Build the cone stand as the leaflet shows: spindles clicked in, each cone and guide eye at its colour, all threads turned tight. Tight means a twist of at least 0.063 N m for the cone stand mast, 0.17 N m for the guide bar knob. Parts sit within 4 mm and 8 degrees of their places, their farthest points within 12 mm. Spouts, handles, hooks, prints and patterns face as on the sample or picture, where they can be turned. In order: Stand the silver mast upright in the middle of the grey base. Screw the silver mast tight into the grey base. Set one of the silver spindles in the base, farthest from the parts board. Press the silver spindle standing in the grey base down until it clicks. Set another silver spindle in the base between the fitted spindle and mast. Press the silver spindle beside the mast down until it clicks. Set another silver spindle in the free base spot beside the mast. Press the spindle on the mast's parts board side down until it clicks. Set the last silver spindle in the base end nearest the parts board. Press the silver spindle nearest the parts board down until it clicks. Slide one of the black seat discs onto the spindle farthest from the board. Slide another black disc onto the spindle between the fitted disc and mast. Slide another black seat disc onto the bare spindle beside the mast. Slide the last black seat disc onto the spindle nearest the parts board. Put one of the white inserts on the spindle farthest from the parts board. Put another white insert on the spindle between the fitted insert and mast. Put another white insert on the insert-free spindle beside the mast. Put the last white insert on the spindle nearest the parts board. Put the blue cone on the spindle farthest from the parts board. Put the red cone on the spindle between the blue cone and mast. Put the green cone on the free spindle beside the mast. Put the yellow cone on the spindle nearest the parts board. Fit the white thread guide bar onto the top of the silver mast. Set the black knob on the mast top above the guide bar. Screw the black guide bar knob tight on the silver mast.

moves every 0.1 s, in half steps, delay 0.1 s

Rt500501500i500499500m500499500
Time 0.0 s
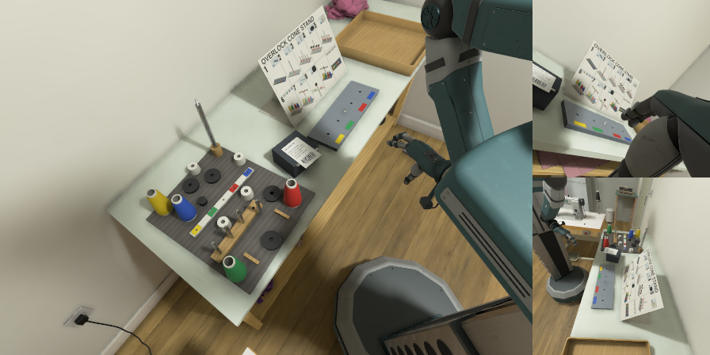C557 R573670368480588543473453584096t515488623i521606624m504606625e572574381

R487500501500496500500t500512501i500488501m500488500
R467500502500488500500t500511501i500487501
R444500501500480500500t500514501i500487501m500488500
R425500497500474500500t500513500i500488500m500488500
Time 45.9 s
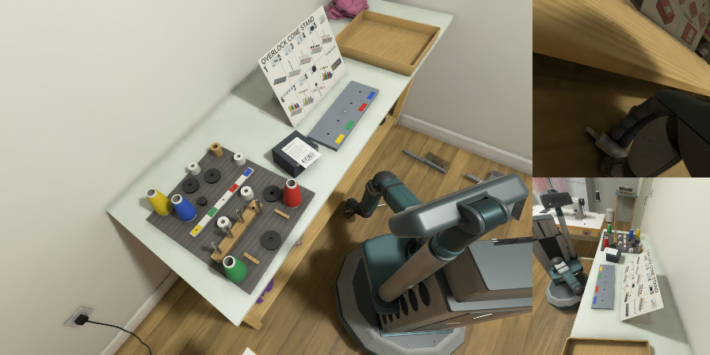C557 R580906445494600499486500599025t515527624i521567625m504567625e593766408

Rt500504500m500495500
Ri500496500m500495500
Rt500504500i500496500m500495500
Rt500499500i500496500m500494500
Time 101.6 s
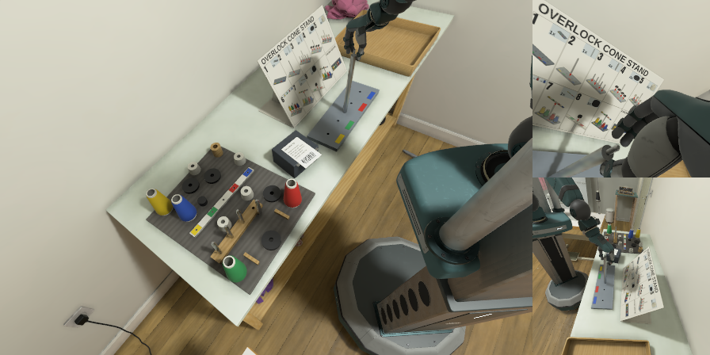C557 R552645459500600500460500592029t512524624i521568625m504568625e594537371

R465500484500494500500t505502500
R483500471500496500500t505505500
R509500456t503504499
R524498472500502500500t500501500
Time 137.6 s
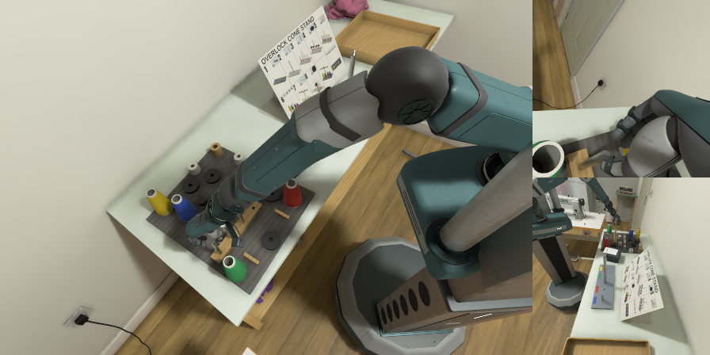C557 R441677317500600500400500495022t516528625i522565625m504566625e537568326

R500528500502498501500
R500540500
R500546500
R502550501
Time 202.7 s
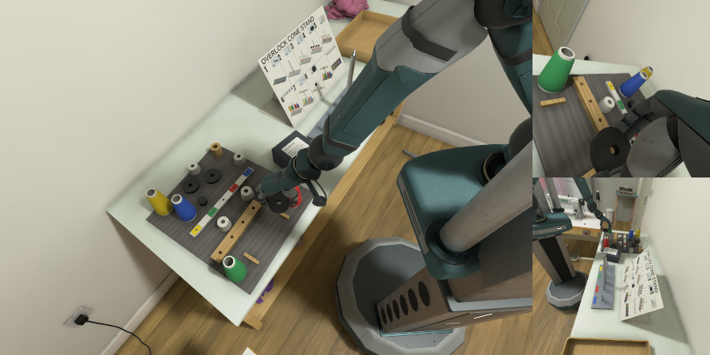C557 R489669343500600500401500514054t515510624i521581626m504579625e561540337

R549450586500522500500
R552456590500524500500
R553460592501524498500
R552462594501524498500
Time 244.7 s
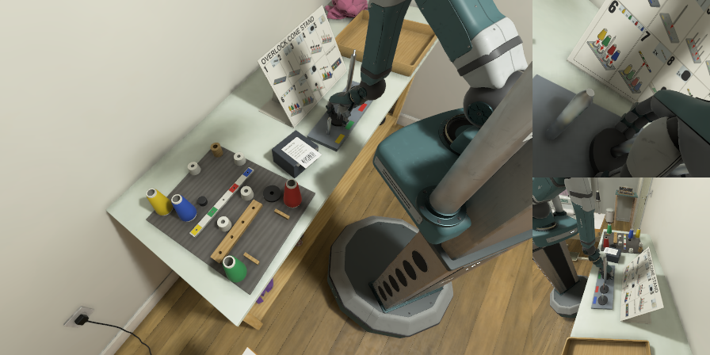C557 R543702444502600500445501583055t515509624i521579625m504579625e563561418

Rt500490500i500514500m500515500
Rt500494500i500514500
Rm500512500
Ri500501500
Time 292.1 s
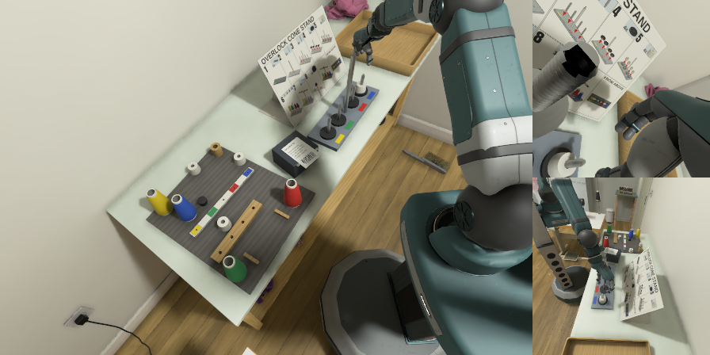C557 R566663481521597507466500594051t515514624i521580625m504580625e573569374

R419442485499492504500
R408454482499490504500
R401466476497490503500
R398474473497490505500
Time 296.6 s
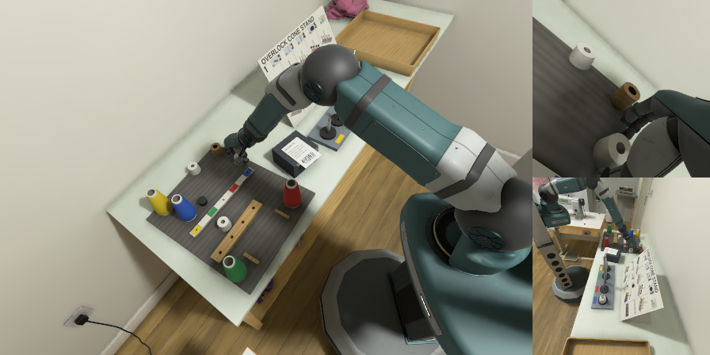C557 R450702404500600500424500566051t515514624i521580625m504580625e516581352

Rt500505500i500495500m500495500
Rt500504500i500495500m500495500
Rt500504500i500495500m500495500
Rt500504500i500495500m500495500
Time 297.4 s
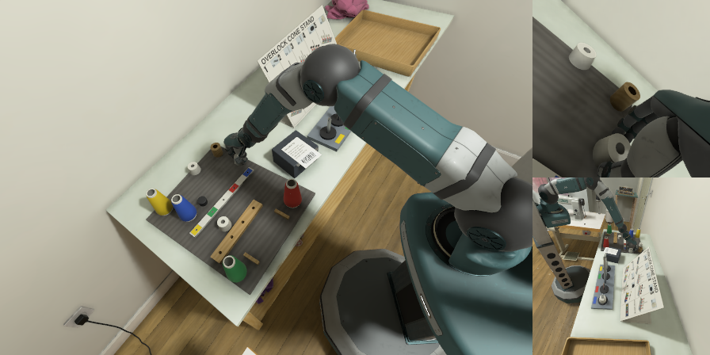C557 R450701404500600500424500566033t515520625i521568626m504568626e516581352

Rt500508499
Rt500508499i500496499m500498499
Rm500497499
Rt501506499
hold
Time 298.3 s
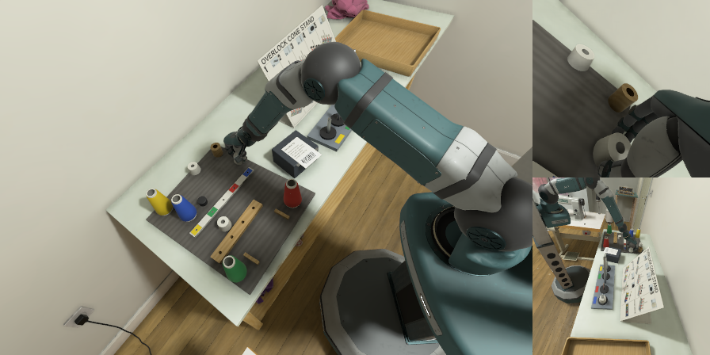C557 R450699405500600500425500566032t516522625i521569625m504569625e516580351

R519424528500506500500
R532420542500510500500
R541424555500512500500
R550430561500514500500
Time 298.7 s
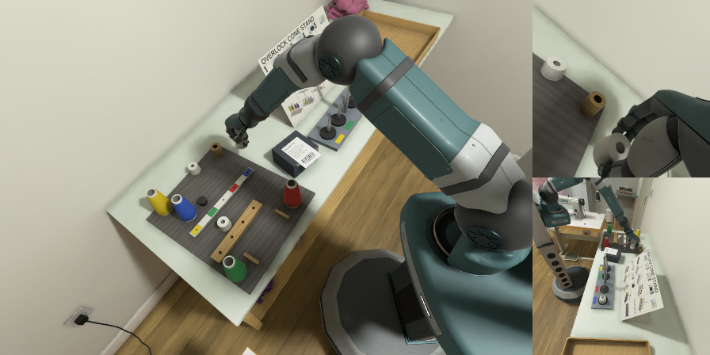C557 R455683412500600500428500570032t516522625i521569625m504569625e522569351

R555436564500514500500
R561440566501514498500
R563444567501514498500
R566446563500516500500
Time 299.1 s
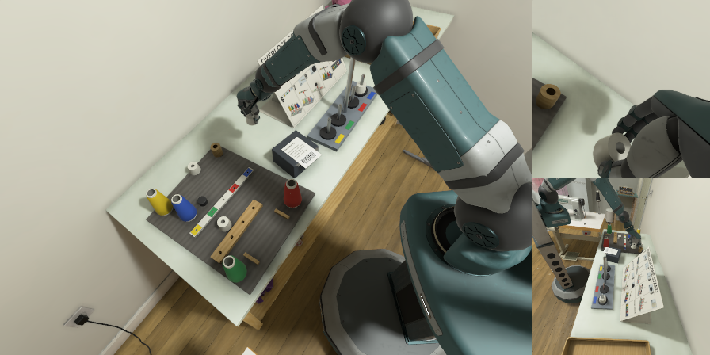C557 R467669425500600500436500577032t516522625i521569625m504569625e531561353

R570446562500516500500
R573444559500516500500
R574444557500516500500
R574444555500514500500
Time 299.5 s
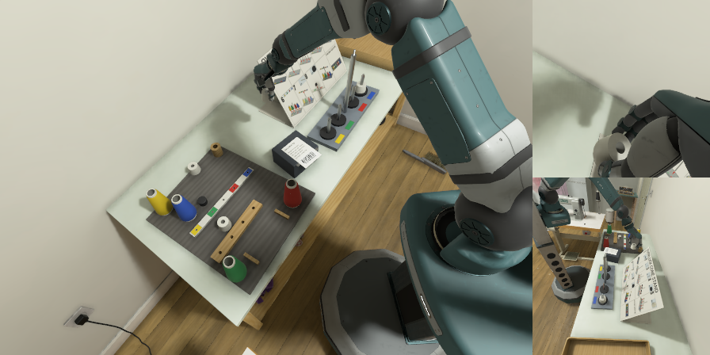C557 R480659437500600500444500583032t516522625i521569625m504569625e540556354

R577446554501514498500
R580446548500516500500
R583446545500516500500
R584446543500514500500
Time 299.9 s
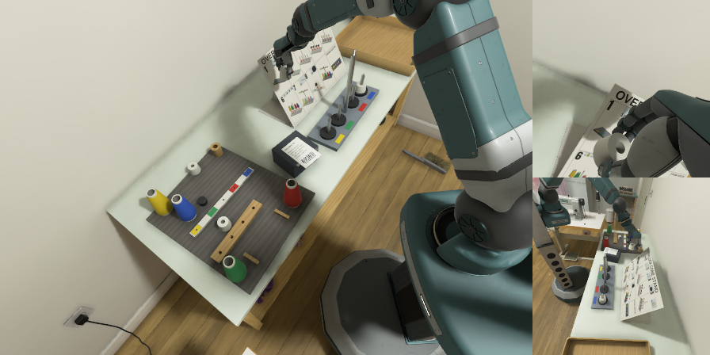C557 R498645449500600500456500590032t516522625i521569625m504569625e548552355

R587450540501514498500
R590454536500516500500
R592458535500518500500
R597462532500516500500
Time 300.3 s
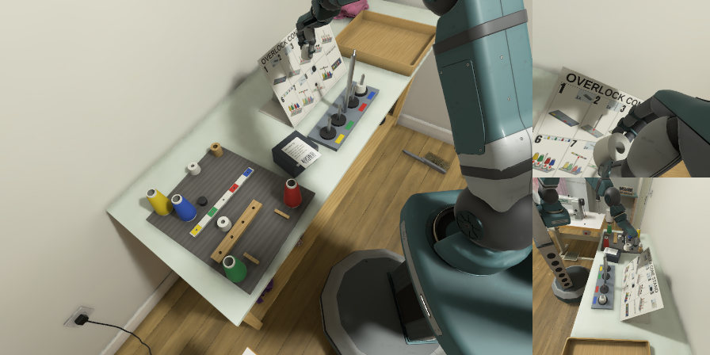C557 R517635457500600500467500594032t516522625i521569625m504569625e556548354

R600470529500516500500
R601482525498518499500
R602492523500516500500
R595512517501514498500
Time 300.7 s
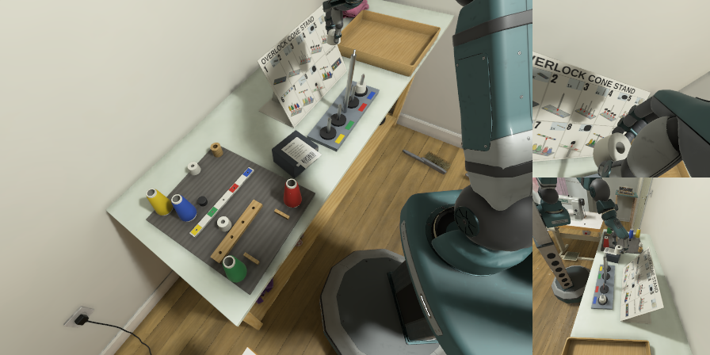C557 R538629463500600500480500598032t516522625i521569625m504569625e564546355

R584530512500514500500
R568552510500512500500
R554570506500508500500
R539588502500506500500
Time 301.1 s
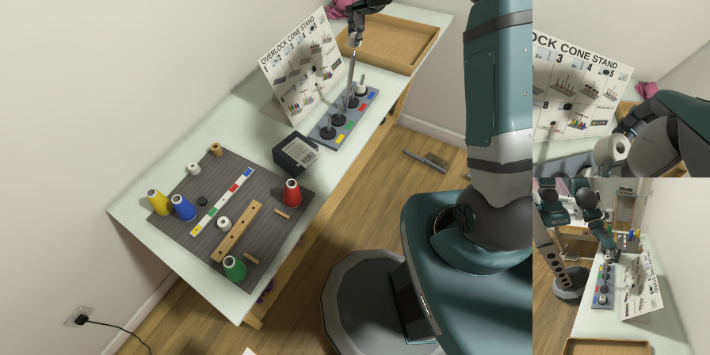C557 R554637466500600500489500599032t516522625i521569625m504569625e570547357

R524598502
R512602501
R504602501500500500500
R502592501
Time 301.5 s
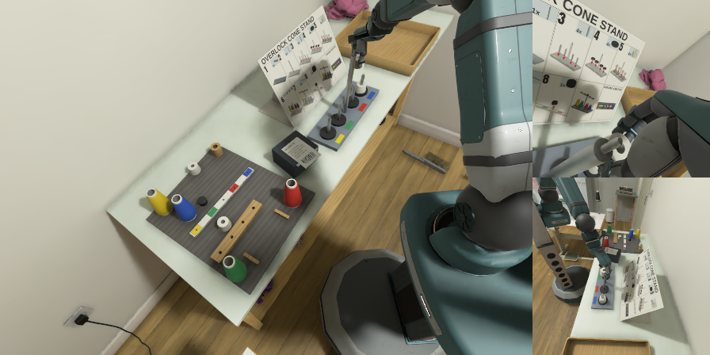C557 R559659466500600500491501600032t516522625i521569625m504569625e571555364

R501578498t499506499m500498500
R501560498
R500542500
R500522500
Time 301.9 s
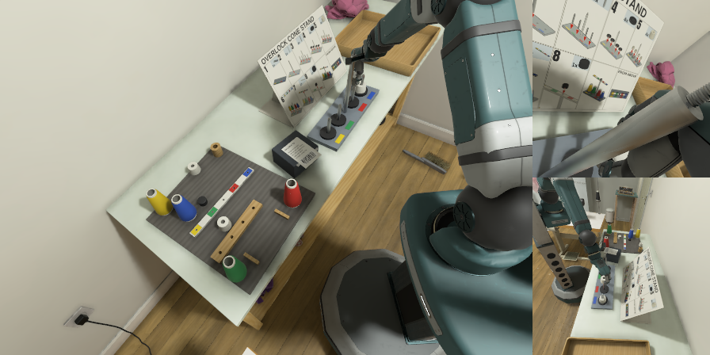C557 R559675466500600500491501600032t515522624i521569625m504569626e571564371

hold
hold
hold
R502506501
R501512502
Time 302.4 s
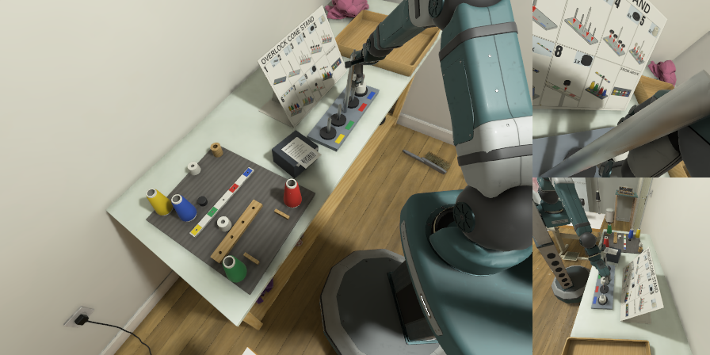C557 R559676466500600500491500600032t515522624i521569625m504569626e571565372

R501516502
R500520500
R500526500
R500534500502500501500t501506499m500497499
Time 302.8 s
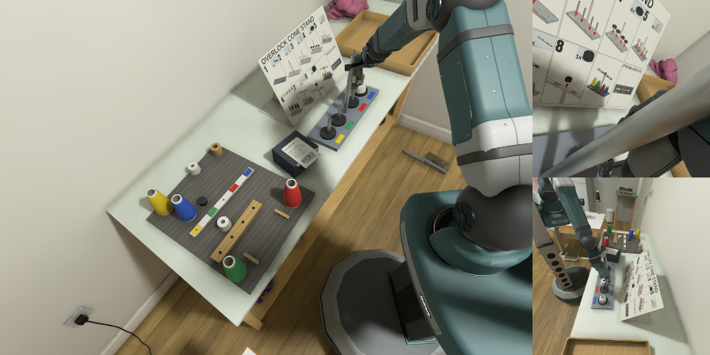C557 R559680466500600500491501600032t515522624i521569625m504569626e571568373

R500542500
R500546500
R500548500
R500548500
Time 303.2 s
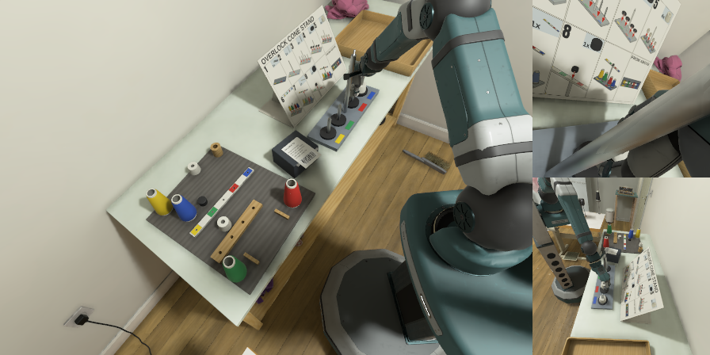C557 R559688466500600500491500600032t515522624i521569625m504569625e570573376

R500538500500500500500
R500528500t501505499i499497500m500499500
R500516500t500502500i500499500
Rt500499500i500501500m500501500
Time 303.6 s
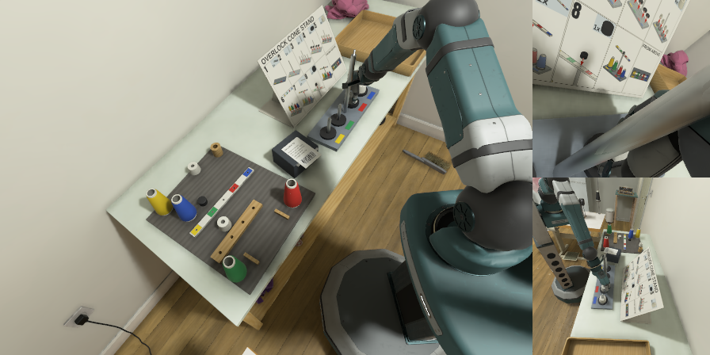C557 R559697466500600500491500600032t515522624i521569625m504569625e570579379

Rt500497500i500503500m500503500
Rt500495500i500505500m500506500
Rt500491500i500510500m500510500
Rt500494500
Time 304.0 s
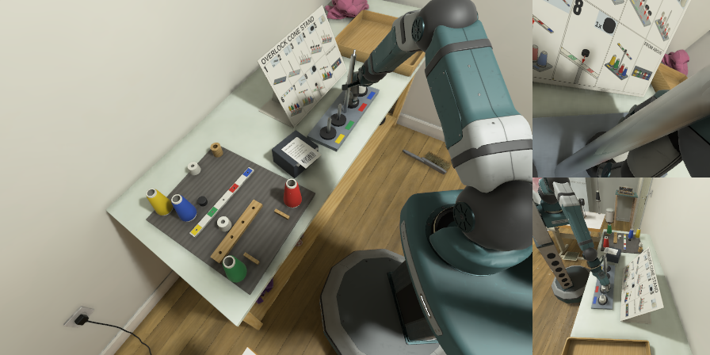C557 R559698466500600500491500600036t515519625i521571626m504571625e570580379

Rt500497500i500505500
hold
hold
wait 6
R500480500
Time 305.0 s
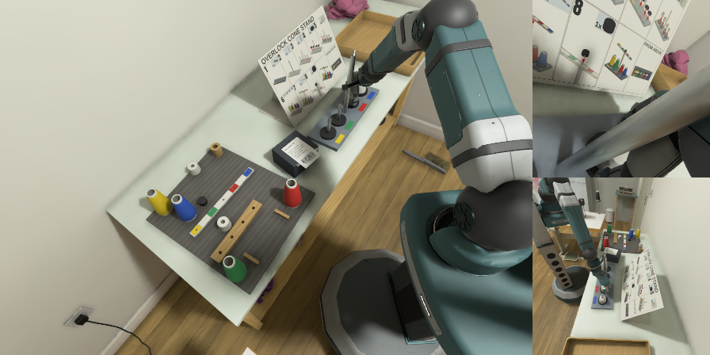C557 R559698466500600500491500600051t515513625i521580626m504580626e570580379

R500458500
R501434498
R501418498
R500402500
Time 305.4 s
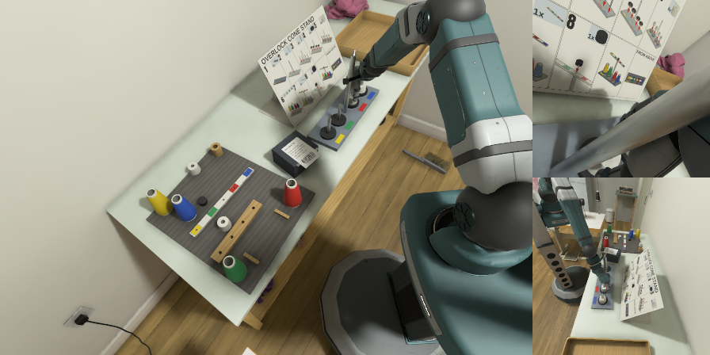C557 R559689466500600500491500600051t515513625i521580626m504580626e570574376

R500396500
R500394500
R500394500
R500394500
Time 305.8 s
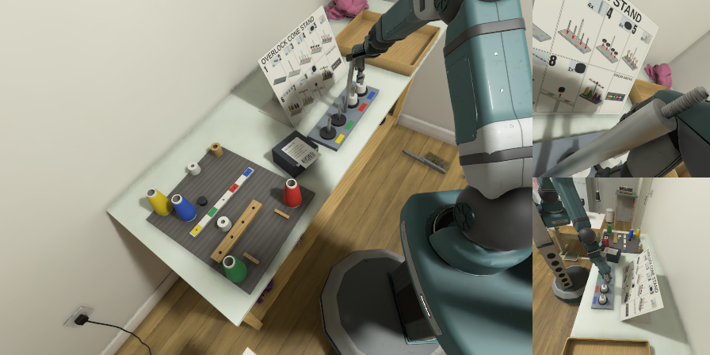C557 R559667466500600500491500600051t515513625i521580626m504580625e571560369

R498394499
R491400495500498500500
R482410491500496500500
R465424484498494499500
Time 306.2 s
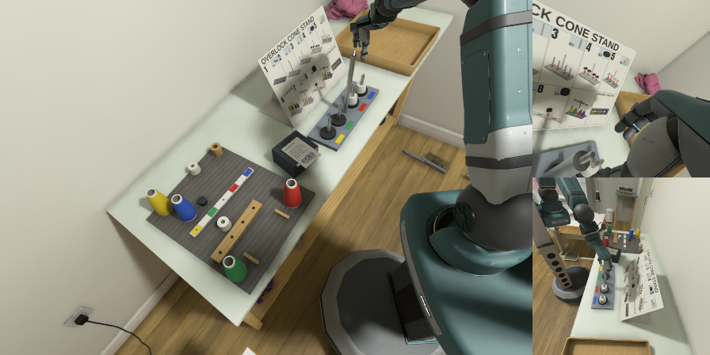C557 R559647466500600500491500600051t515513625i521580626m504580625e571550360

R446438477498490499500
R428452468500488500500
R413466460500484500500
R406480456500482500500
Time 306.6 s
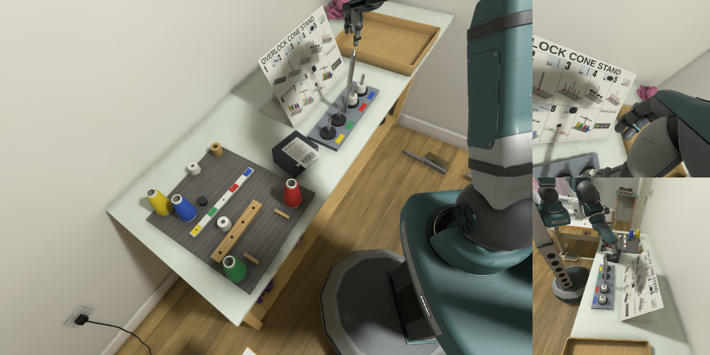C557 R547631461500600500484500599051t515513625i521580626m504580625e568544353

R402490455500482500500
R400500457500482500500
R400506455498482499500
R400510455498482499500
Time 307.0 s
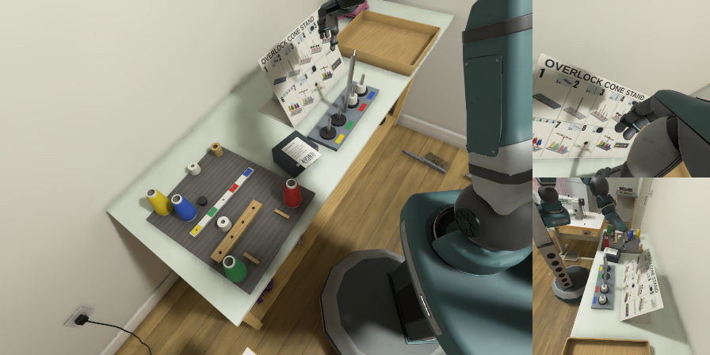C557 R527628452500600501471499596051t515513625i521580626m504580625e562541347

R400514455500482500500
R400518455499482502500
R400518455500482500500
R400518455500482500500
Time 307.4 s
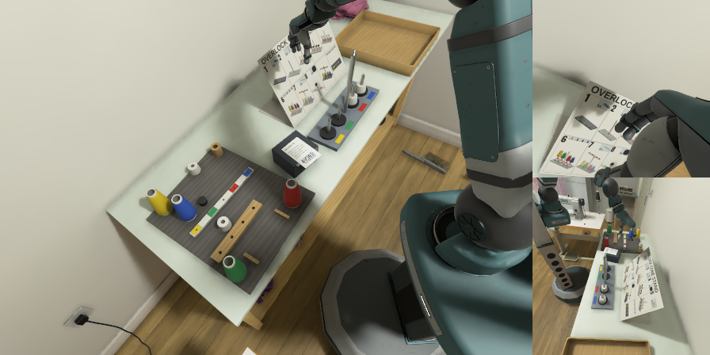C557 R506631442500600500457500591051t515513625i521580626m504580625e555541345

R401516453500482500500
R401518453500482500500
R401520453500482500500
R402520455500482500500
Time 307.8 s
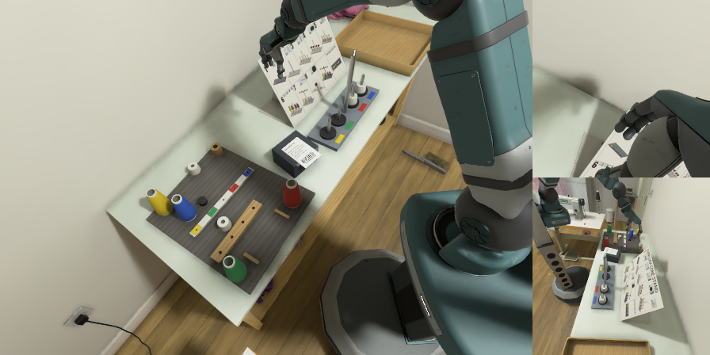C557 R486635432501600500445500584051t515513625i521580626m504580625e547543344

R402522455500482500500
R403524453501484502500
R405526454501484502500
R405530454500484500500
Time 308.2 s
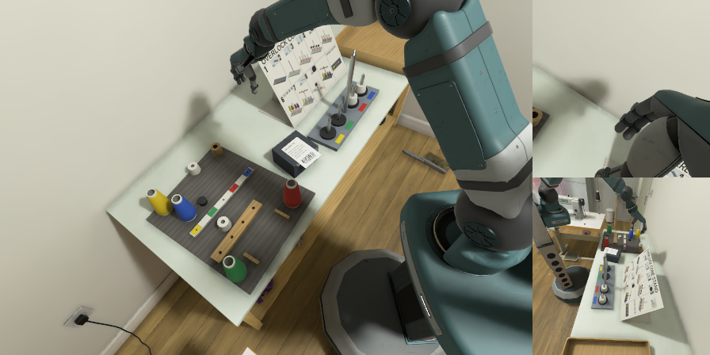C557 R465639423500600500434500575051t515513625i521580626m504580625e538548344

R404534456500484500500
R408538457500484500500
R410542455499486502500
R412546458499486502500
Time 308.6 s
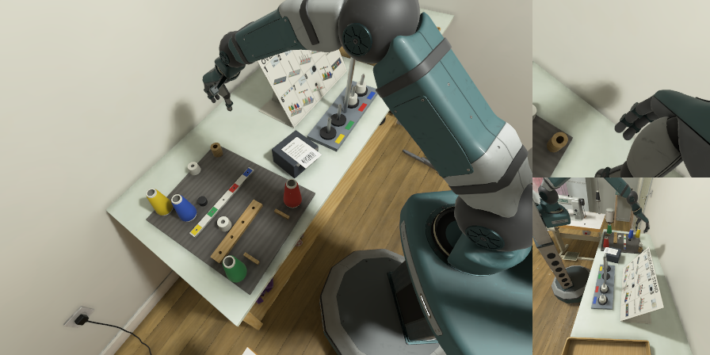C557 R445647414501600500425501567051t515513625i521580626m504580625e527556344

R414550458501486502500
R417558461501488502500
R423564463499490502500
R430572467500490500500
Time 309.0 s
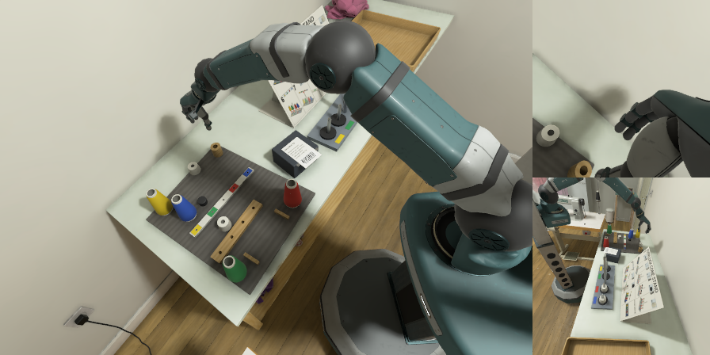C557 R426658405500600500419500559051t515513625i521580626m504580625e516569344

R437578471500490500500
R448586476
R458588478501494502500
R473580486
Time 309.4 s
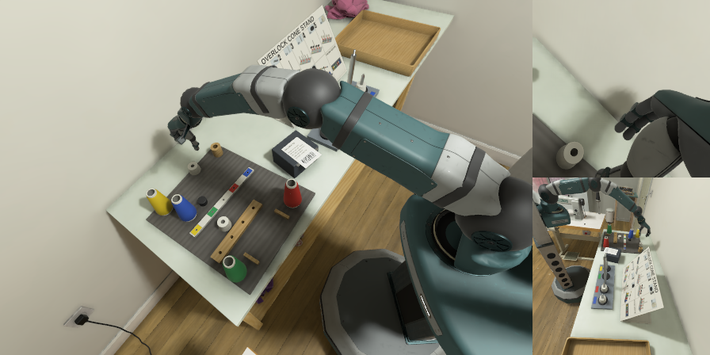C557 R413675399501600500416501554051t515513625i521580626m504580625e507588343

R484570491
R489560493
R493550496500500500500
R498528499
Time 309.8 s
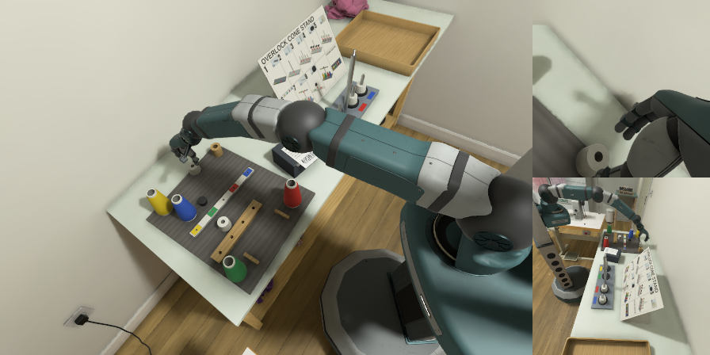C557 R408691397500600500414500552051t515513625i521580626m504580625e504603343

hold
hold
hold
R501510498
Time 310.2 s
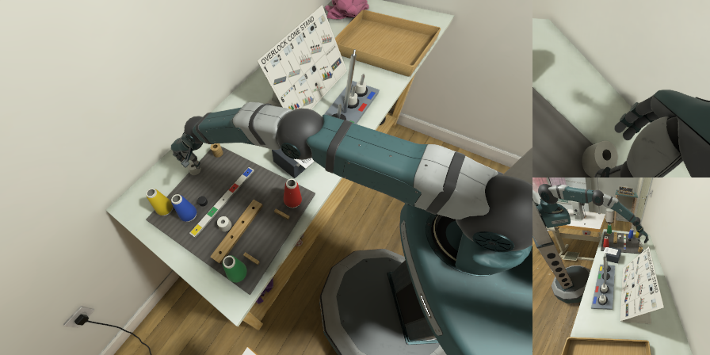C557 R408694397500600500414500552051t515513625i521580626m504580625e504607343

R502518499
R502524501
R500526500
R500524500
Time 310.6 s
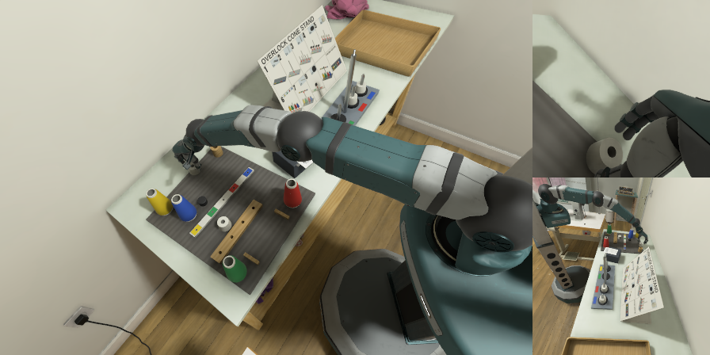C557 R408698397500600500414500552051t515513625i521580626m504580625e504609343

R500518500
R500508500
hold
R500500500
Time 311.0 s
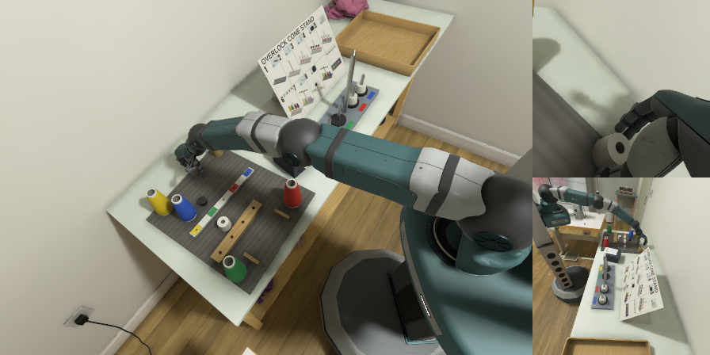C557 R408702397500600500414500552051t515513625i521580626m504580625e504613343

Rt500507500i500495500m500495500
hold
Ri500495500m500495500
Rt500505500i500494500m500495500
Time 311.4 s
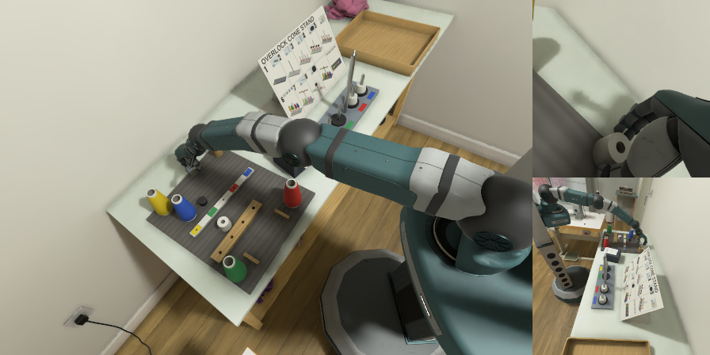C557 R408702397500600500414500552042t515519625i521576626m504576625e504613343

Rt500504500i500494500m500495500
Rt500504500i500494500m500495500
Rt500500499i500499500m500495500
Rm500495500
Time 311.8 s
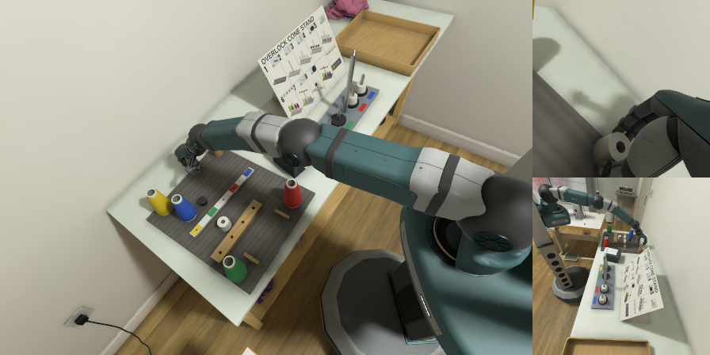C557 R408702397500600500414500552034t515521625i521570626m504570626e504613343

Rt500503499i500497499m500499499
Rt500508499i500494499
Rt500507499i500496499
Rt500506500m500499500
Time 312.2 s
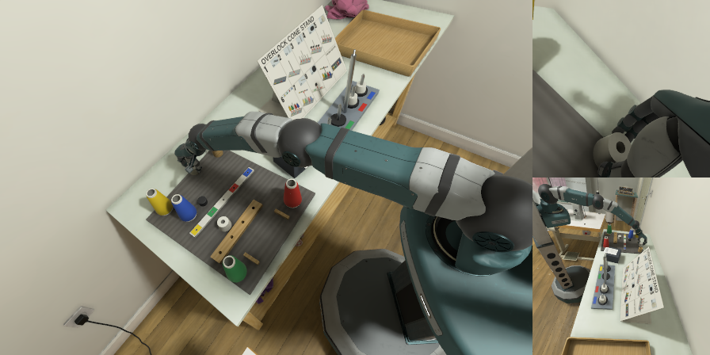C557 R408702397500600500414500552033t515521624i521569626m504569625e504613343

hold
hold
hold
hold
R502480501
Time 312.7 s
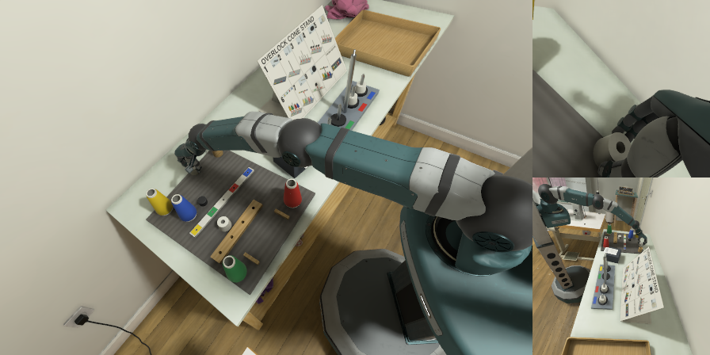C557 R408702397500600500414500552033t515522625i521570625m504569625e504613343

R506460502
R519444507500502500500
R536438512500504500500
R559438520500508500500
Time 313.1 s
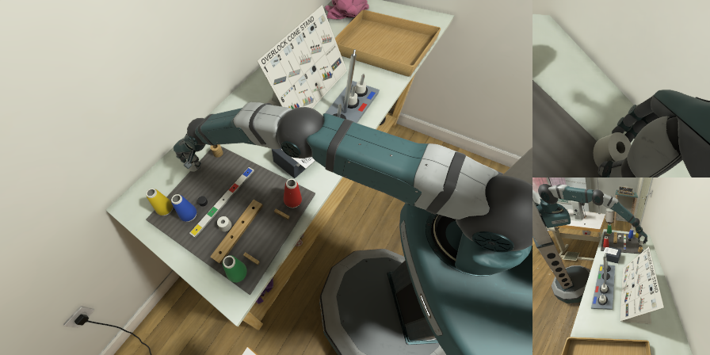C557 R410694397500600500415500552033t515522625i521570625m504569625e504603344

R578446527500510500500
R589458532500512500500
R595468534499512498500t501506499i499495499
R598476535499514498500m500498499
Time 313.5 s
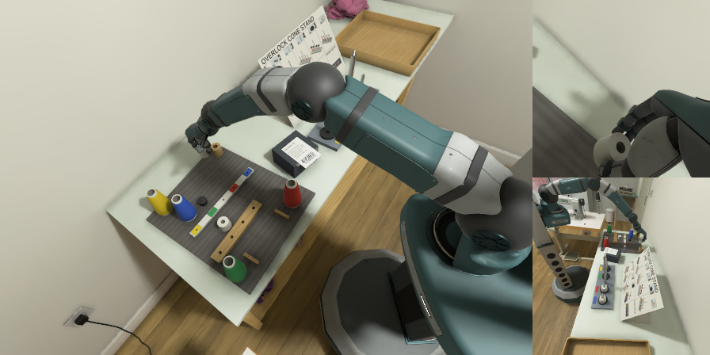C557 R425683403499600501419499558033t515522625i521570625m504569625e511582346

R600480537501514498500
R602482538501514498500
R600482537499516498500
R600482537498516499500
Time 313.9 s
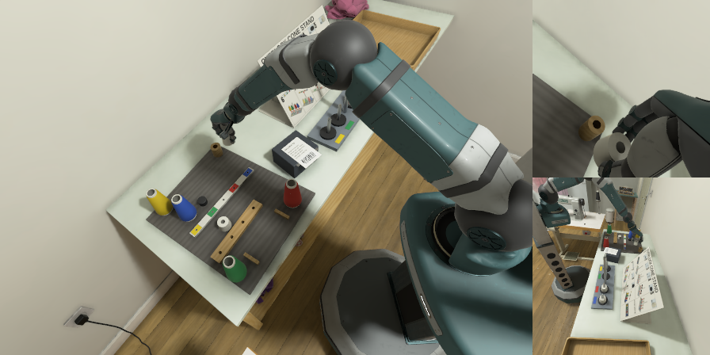C557 R447678410500600501425499566032t515522625i521569625m504569625e521568349

R602482538500516500500
R602482538500516500500
R602482538498518499500
R602482538499518498500
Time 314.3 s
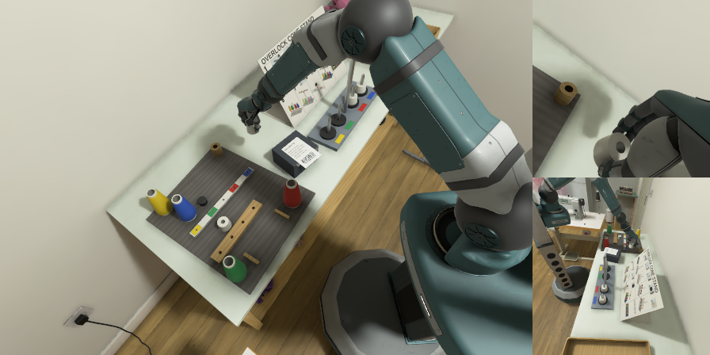C557 R468674418500600501434499575032t515522625i521569625m504569625e531559351

R602482538501518498500
R602482538500518500500
R602482536500520500500
R602482536500520500500
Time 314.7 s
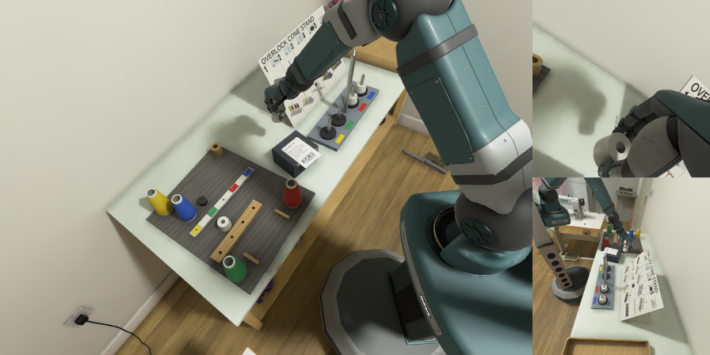C557 R490670425500600500445500584032t515522625i521569625m504569625e542553353

R602482538501518498500
R602482538501518498500
R604482538500520500500
R604488536498522499500
